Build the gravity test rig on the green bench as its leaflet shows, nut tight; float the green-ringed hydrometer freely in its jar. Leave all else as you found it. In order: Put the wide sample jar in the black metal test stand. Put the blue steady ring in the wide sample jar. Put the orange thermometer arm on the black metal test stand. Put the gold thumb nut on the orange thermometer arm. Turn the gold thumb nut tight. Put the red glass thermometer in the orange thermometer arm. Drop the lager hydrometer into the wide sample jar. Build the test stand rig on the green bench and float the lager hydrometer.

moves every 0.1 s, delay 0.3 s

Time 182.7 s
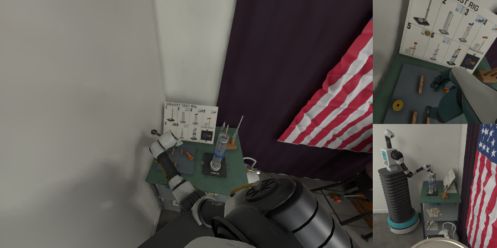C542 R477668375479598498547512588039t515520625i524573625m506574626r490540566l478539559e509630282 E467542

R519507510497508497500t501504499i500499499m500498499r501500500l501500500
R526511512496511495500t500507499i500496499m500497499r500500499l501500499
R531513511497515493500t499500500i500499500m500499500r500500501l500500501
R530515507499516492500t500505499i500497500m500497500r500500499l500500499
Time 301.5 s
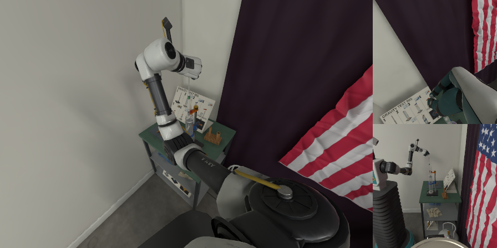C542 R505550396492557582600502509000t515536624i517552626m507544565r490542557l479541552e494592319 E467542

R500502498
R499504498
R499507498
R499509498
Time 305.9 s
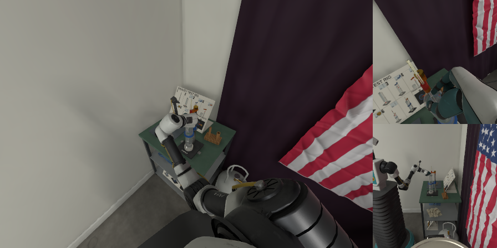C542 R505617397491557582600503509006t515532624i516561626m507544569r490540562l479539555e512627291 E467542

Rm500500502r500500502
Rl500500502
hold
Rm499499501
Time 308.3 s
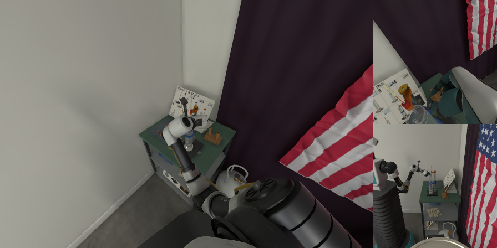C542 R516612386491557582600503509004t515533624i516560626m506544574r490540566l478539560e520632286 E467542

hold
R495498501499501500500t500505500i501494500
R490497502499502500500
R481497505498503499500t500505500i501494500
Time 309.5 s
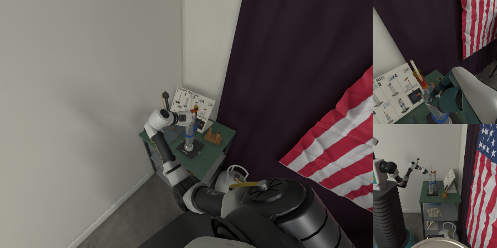C542 R499613391500564577600500499000t515540624i517552625m506543573r490540565l479539559e502623292 E467542

Rr500501498
Rl500501499
Rm500500499r500501499l500501499
Ri501496499
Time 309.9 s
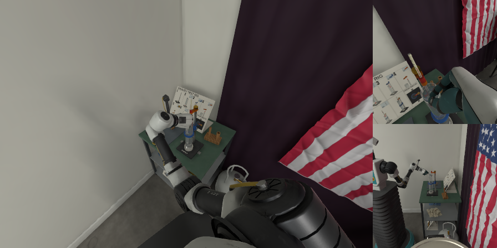C542 R499616392500564577600500499000t515540624i517551625m506544569r490541562l479539556e503624292 E467542

R500499500
R501501501
R501501501499499500500t501504499
R501501500t500504499
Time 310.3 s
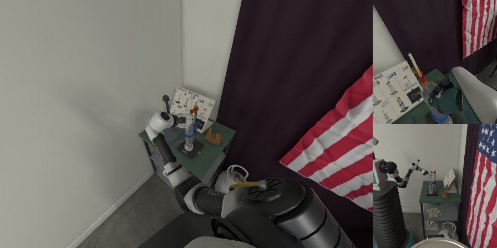C542 R499616392500564577600500499000t515540624i517552626m506544568r490541561l478540555e503624292 E467542

R501499500500500500500
hold
R501498499
R501498499
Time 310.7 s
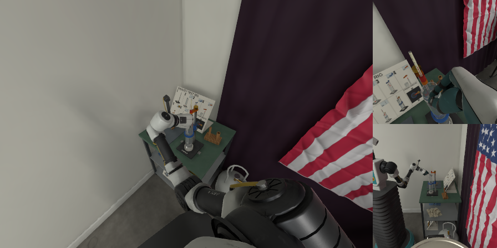C542 R500617393500565576600500500000t515540624i517551626m506544568r490541561l478540555e504624292 E467542

hold
R500498500t500503499
hold
R501498499
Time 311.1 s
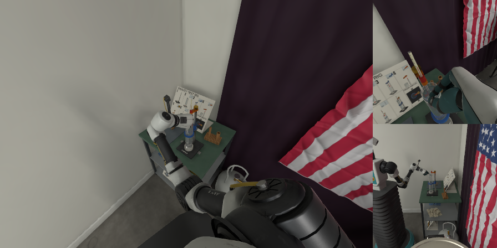C542 R500617393500565576600500500000t515540624i517551626m506544568r490541561l478540555e504624293 E467542

R501498499t500504498
hold
R500498499
R500498499
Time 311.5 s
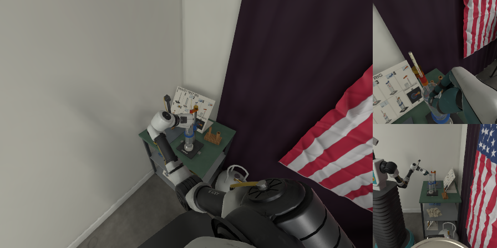C542 R501617394500565576600500500000t515540624i517551626m506544568r490541561l478540555e505624293 E467542

R500498500
Rt500503499i500497499
R501499499
Ri501497499
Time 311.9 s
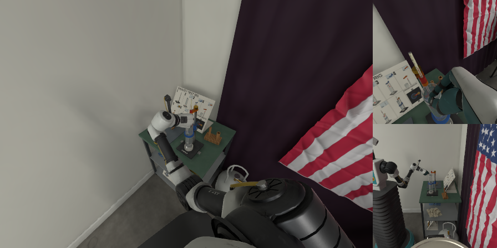C542 R501617394500565576600500500000t515540624i517551626m506544568r490541561l478540555e505624293 E467542

R499497497i501497499
R495494494
R493489492
R492484491
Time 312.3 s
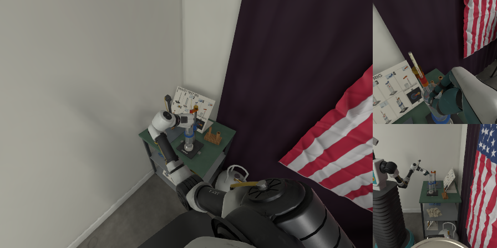C542 R501617394500565576600500500000t515539624i517551625m506544568r490541561l478540555e505624293 E467542

R495484487
R502490479
R507496477
R508499479
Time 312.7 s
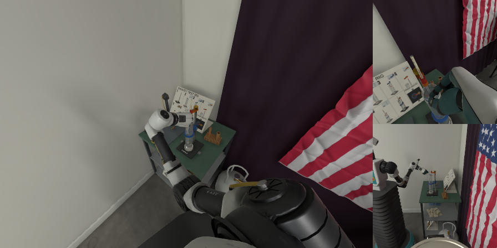C542 R498613391500565576600500500000t515539624i517551625m506544568r490541561l478540555e501623292 E467542

R505500487
R502500493
hold
hold
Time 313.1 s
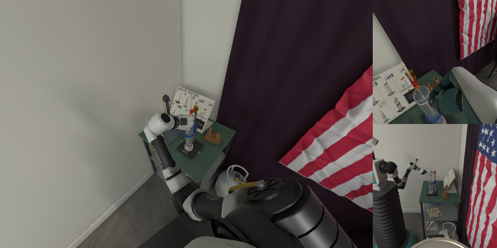C542 R501612383500564576600500500000t515539624i517551625m506544568r490541561l478540555e502626286 E467542

hold
R501497502
R503496506498500501500
R505495514496501501500
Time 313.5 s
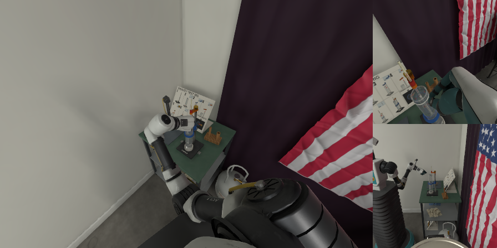C542 R501612383500565576600500500000t515539624i517551625m506544568r490541561l478540555e502626286 E467542

R504494519493501501500
R494493515491500500500
R485494507489499499500
R487502503492499498500
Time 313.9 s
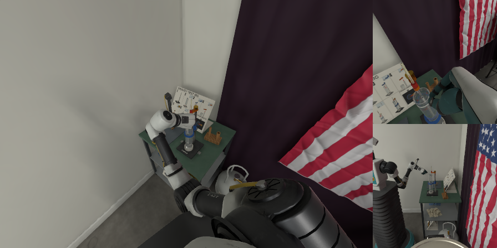C542 R503611388500569573600501499000t515539624i517551625m506544568r490541561l478540555e503623293 E467542

R495510503496499499500
R502513503
R504508502500500500500
R502503501
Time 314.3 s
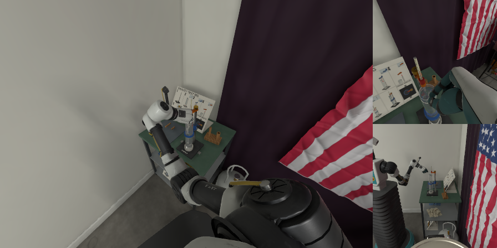C542 R499613391500576565600500500000t515539624i517551625m506544568r490541561l478540555e501619298 E467542

hold
hold
R499498498
hold
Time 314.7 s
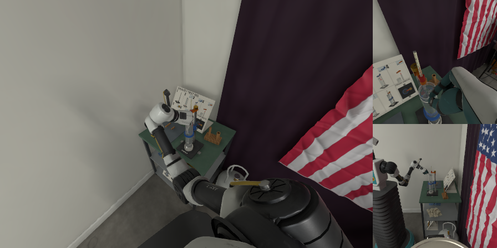C542 R500616392500576564600500500000t515539624i517551625m506544568r490541561l478540555e502620298 E467542

R501499499
R501501500
R502502500
R501501500
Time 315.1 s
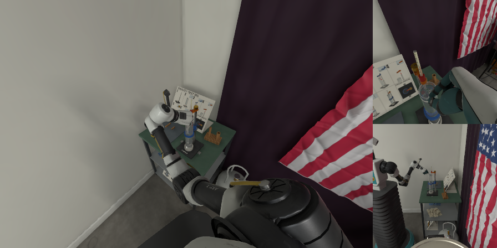C542 R500616392500576565600500500000t515539624i517551625m506544568r490541561l478540555e502620298 E467542

R501500500
hold
hold
R501498499
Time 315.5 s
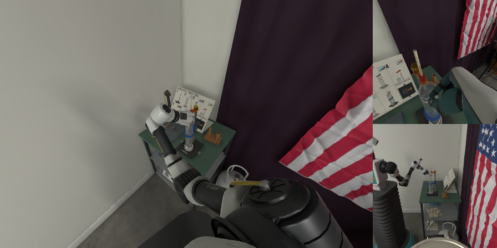C542 R500617393500576565600500500000t515539624i517551625m506544568r490541561l478540555e503620298 E467542

hold
hold
R500498499
R500498500
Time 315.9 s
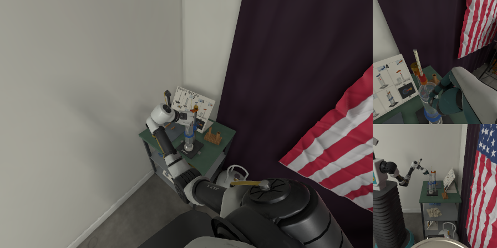C542 R501617393500576565600500500000t515539624i517551625m506544568r490541561l478540555e503620298 E467542

hold
hold
R501498499
hold
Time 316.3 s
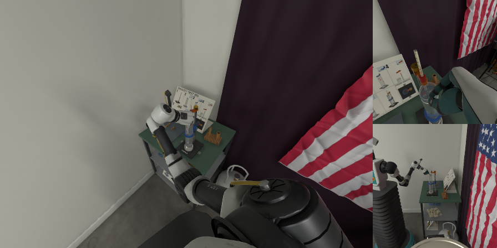C542 R501617393500576565600500500000t515539624i517551625m506544568r490541561l478540555e503620299 E467542

R501498499
R500498499
R500498500
hold
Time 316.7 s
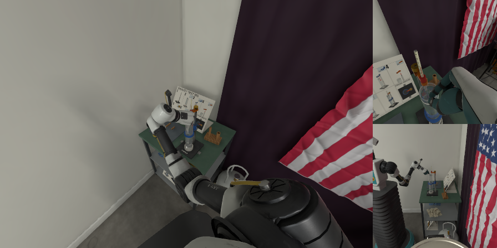C542 R501617393500576565600500500000t515539624i517551625m506544568r490541561l478540555e503620299 E467542

hold
R501498499
hold
R501498499
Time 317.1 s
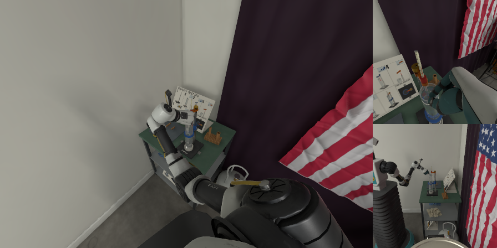C542 R501617394500576565600500500000t515539624i517551625m506544568r490541561l478540555e504620299 E467542

R500498499
hold
R498498497
R496497495
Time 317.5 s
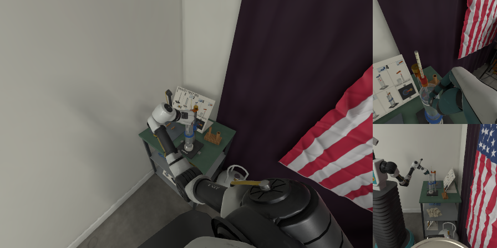C542 R502617394500576565600500500000t515539624i517551625m506544568r490541561l478540555e504620299 E467542

R494493492
R494487491
R492483490
R489481488
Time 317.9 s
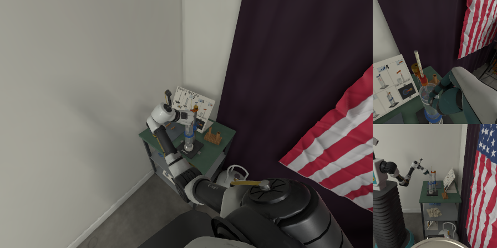C542 R500616392500576565600500500000t515539624i517551625m506544568r490541561l478540555e503620298 E467542

R484482485
R479483481
R479486482
R484490486
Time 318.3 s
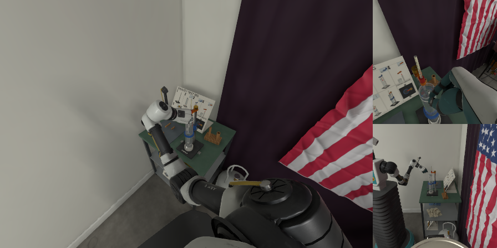C542 R496610388500576565600500500000t515539624i517551625m506544568r490541561l478540555e497618297 E467542

R491494491
hold
hold
R500498499
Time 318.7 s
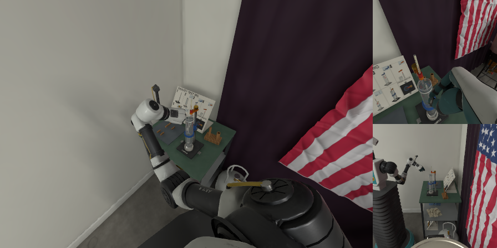C542 R490606383500576565600500500000t515539624i517551625m506544568r490541561l478540555e491616294 E467542

hold
hold
R503495495t500497500i499504501m500500501r500500501l500500501
R509491492t500485501i498517502m500500504r500499503l501499502
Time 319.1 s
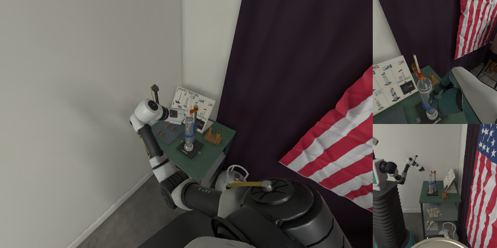C542 R490606383500576565600500500000t515539624i517551625m506544568r490541561l478540555e491616293 E467542

R517485488t500478500i498525500m500500506r500498504l500499504
R522480484t500481500i498522499l501499503
R525477481r500500502l500500502
R525477482l500500501
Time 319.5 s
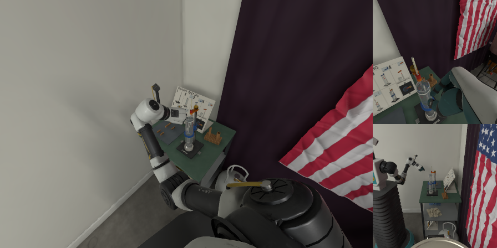C542 R494602380500576565600500500018t515523624i516569627m506543573r490540564l479539558e492617293 E467542

R520482486i500501500r500501501
R513487490i500499500
R506493494t500501500
hold
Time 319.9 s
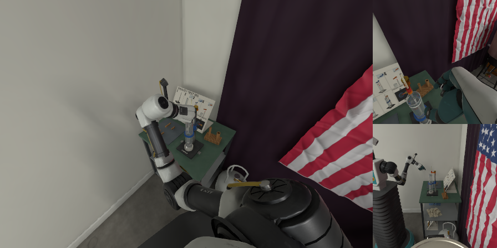C542 R503595374500576565600500500029t515517624i515578626m506543574r490540565l478539559e494618294 E467542

hold
hold
hold
hold
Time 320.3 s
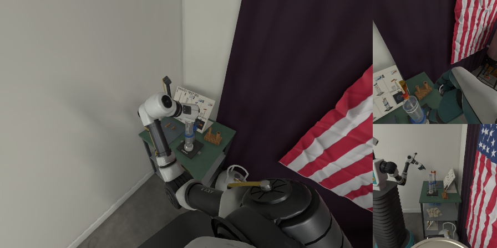C542 R504594373500576565600500500028t515517624i515577626m506543574r490540566l478539559e495618294 E467542

hold
hold
hold
hold
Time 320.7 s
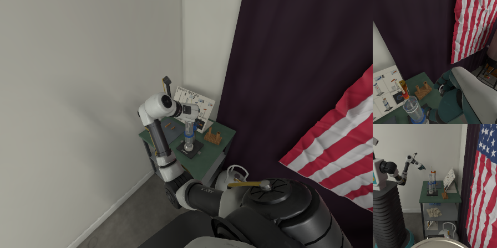C542 R504594373500576565600500500028t515518624i515577626m506543574r490541566l478539559e495618294 E467542

hold
hold
hold
hold
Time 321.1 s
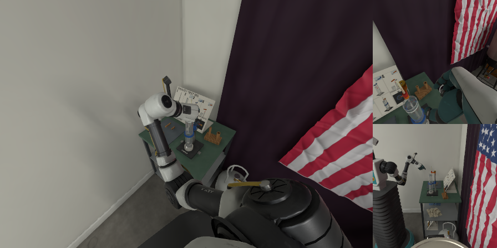C542 R504594373500576565600500500028t515518624i515577626m506543574r490541566l478539559e495618294 E467542

hold
hold
hold
hold
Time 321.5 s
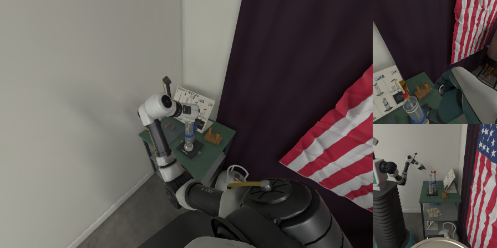C542 R504594373500576565600500500028t515518624i515577626m506543574r490541566l478539559e495618294 E467542

done
